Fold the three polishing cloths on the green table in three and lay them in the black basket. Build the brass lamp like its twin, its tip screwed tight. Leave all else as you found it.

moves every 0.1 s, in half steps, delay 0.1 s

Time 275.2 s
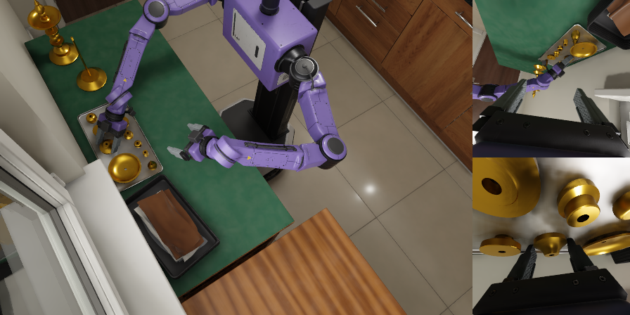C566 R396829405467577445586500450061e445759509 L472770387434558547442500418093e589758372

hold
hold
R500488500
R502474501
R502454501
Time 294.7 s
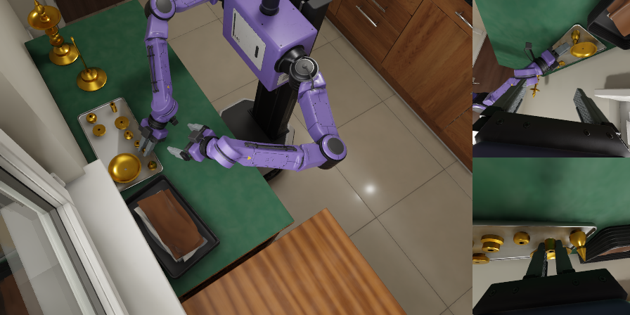C566 R433823399458576451576500435020e450745502 L472770387434558547442500418093e589758372

R488428518500506500500
R480424530500510500500
R469420545502512501500
R460418558502512501500
R452416569500512500500
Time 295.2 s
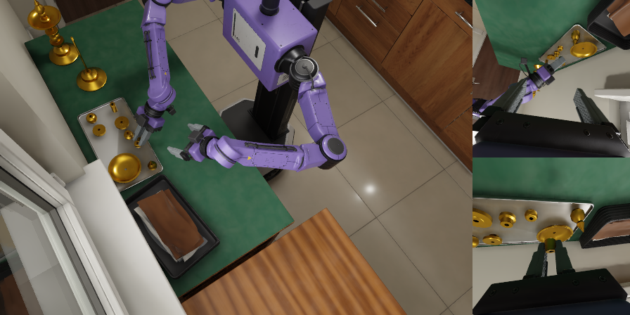C566 R430807403456576453573500432020e449735507 L472770387434558547442500418093e589758372

R445416577500512500500
R442418584501512498500e480458584
R438422587501512498500
R437430589501514498500
R437436589500514500500
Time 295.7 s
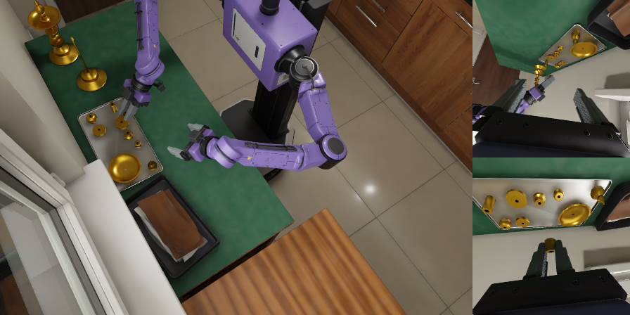C566 R419789420452576457567500426020e445724525 L472769387434558547442500418093e590758372

R438444587502514501500
R439450585502514501500
R433456587502514501500
R429458591500516500500
R422460596500516500500
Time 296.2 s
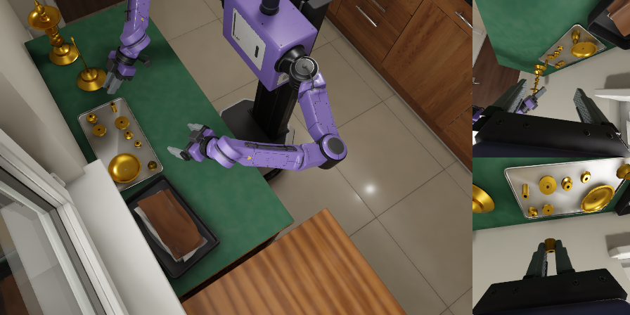C566 R405777439448576462559500419020e444719542 L472770387434558547442500418093e590758372

R420462600500516500500
R417462601500514500500
R419464602500516500500
R421468598502516501500
R423472593502516501500e504514548
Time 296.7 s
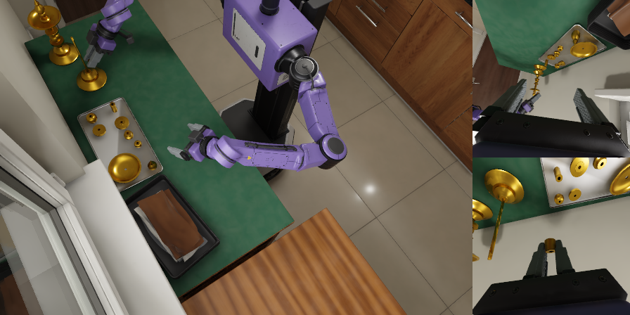C566 R388768461444576467550500413020e445719558 L472770387434558547442500418093e590758372

R430476585500516500500
R437480575500516500500
R447486565500514500500
R458492553502514501500
R469498540500510500500
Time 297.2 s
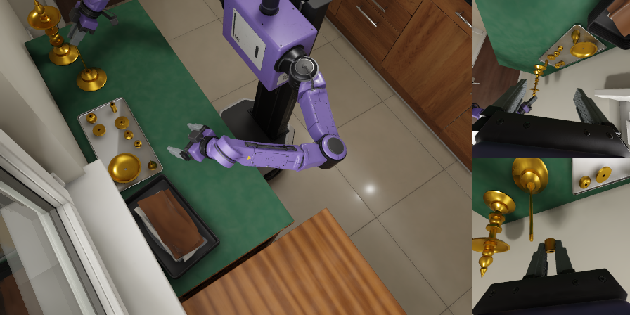C566 R373763479441576474539500408020e446722566 L472770387434558547442500418093e590758372

R477502531500508500500
R485506519
R492506511
R495504504
R499502502
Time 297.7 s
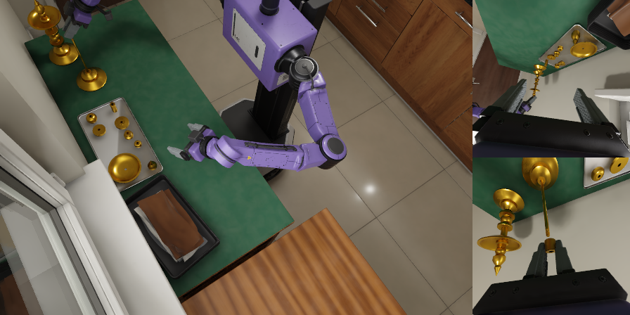C566 R368764485439576478534500406020e446723569 L472770387434558547442500418093e590758372

hold
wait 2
R499502502
R501504503
R501508503
R501508503
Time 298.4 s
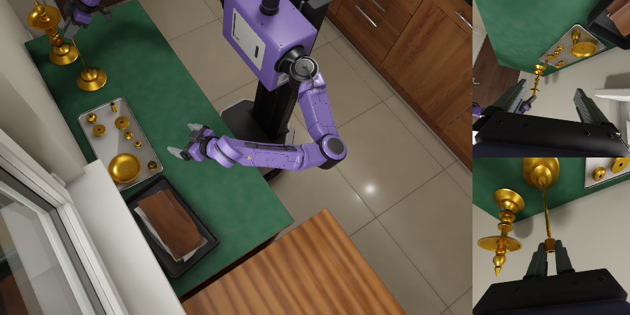C566 R368764486439576478534500406020e446723569 L472770387434558547442500418093e589758372

R500508500
R500510500
R500510500
R500510500
R500510500
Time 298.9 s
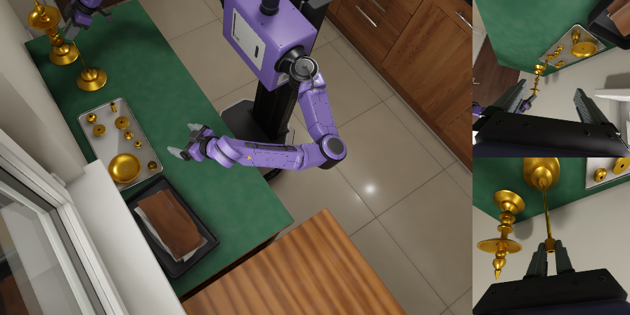C566 R368767486439576478534500406020e446724569 L472770387434558547442500418093e589758372

R500510500
R500512500
R502512501
R502512501
R502512501
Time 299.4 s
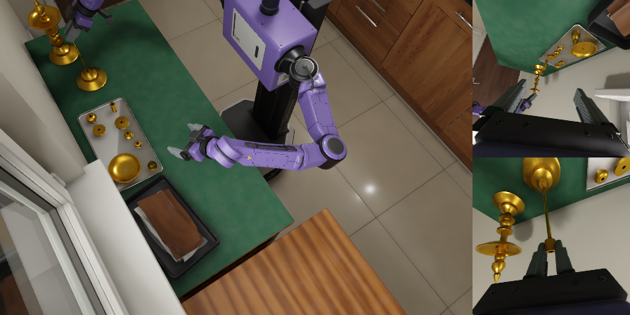C566 R368769486439576478534500406020e446724569 L472770387434558547442500418093e590758372

R500512500
R500512500
R500512500
R500512500
hold
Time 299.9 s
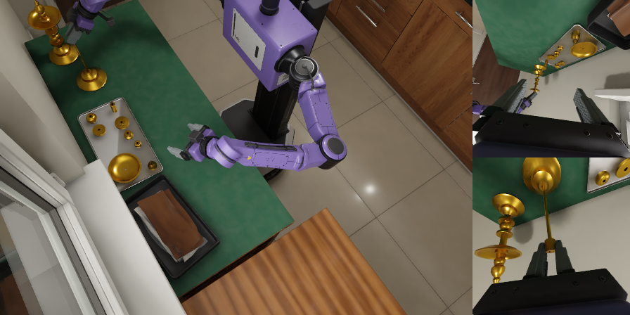C566 R368772486439576478534500406020e445725570 L472770387434558547442500418093e590758372

hold
hold
R500510500
R500520500
R500536500
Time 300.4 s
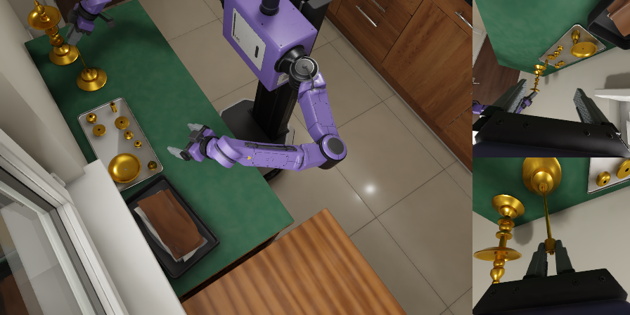C566 R368774486439576478534500406020e445726570 L472770387434558547442500418093e590758372

R500546500
R500552500
R499554502
R499554502
R499554502
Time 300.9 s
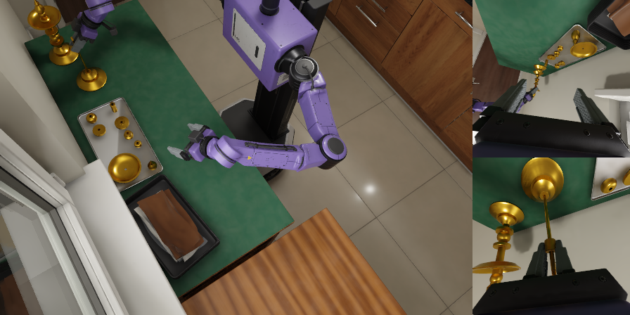C566 R368784486439576478534500406020e444728569 L472770387434558547442500418093e590758372

R500554500
R500554500
R500554500
R500554500
R499554502
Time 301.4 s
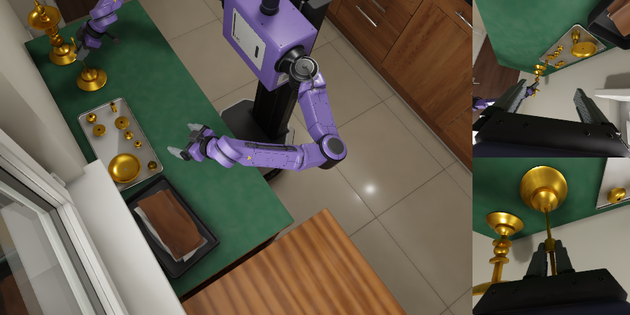C566 R368796486439576478534500406020e442732568 L472770387434558547442500418093e590758372

R499554502
R499554502
R500554500
R500554500e490526493
R500552500
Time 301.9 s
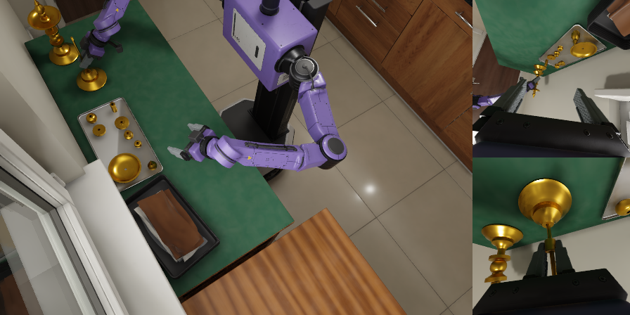C566 R368808486439576478534500406020e440736567 L472770387434558547442500418093e590758372

R499544502
R499532502
R500518500
hold
hold
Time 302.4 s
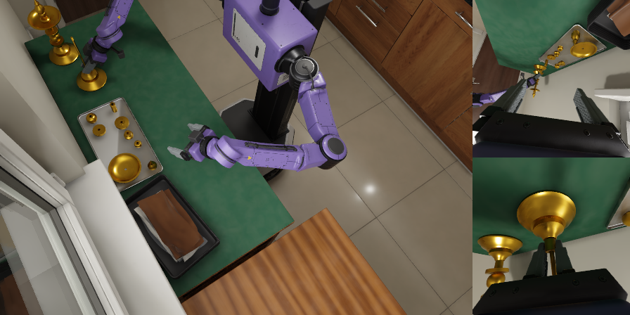C566 R368816486439576478534500406020e439740565 L472770387434558547442500418093e590758372

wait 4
R497500501
hold
hold
R497500501500502500516
hold
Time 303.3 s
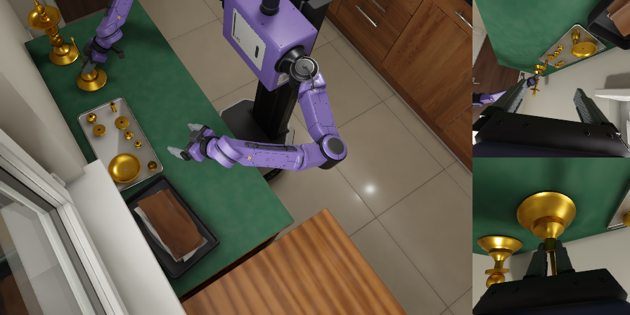C566 R368816486440577478535500406020e439740565 L472770387434558547442500418093e590758372

hold
hold
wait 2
R514492508500500500504
R531482514500500500510
R551470523
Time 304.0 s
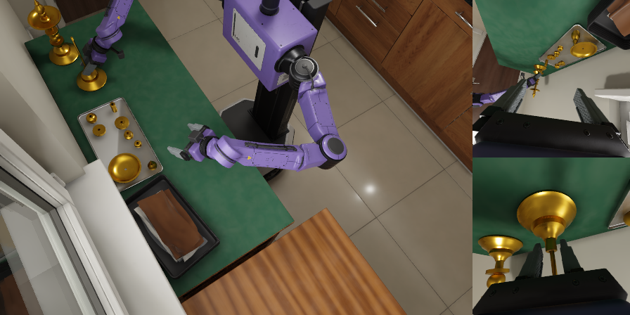C566 R368816486439577478534500406037e439740565 L472770387434558547442500418093e590758372

R562462524500498500505
R561462517
R555464502502496501504
R554468479502492501500
R557468456500488500503
